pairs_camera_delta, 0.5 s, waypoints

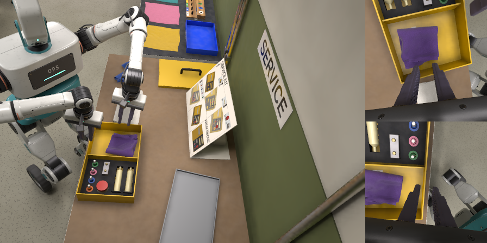R -392 62 1181, -21 55 81, -97 -19 -12, 26. L -253 -1 1257, -28 63 73, -96 -24 -16, 28. Base. Camera 1131, 13 -63 -77

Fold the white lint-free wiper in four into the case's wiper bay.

R: position x=+18 y=-41 z=+34 rotation rx=-0.1 ry=-13.5 rz=-20.3 grip=+8 | L: position x=+20 y=-26 z=+21 rotation rx=+5.3 ry=-12.9 rz=-19.9 grip=+8
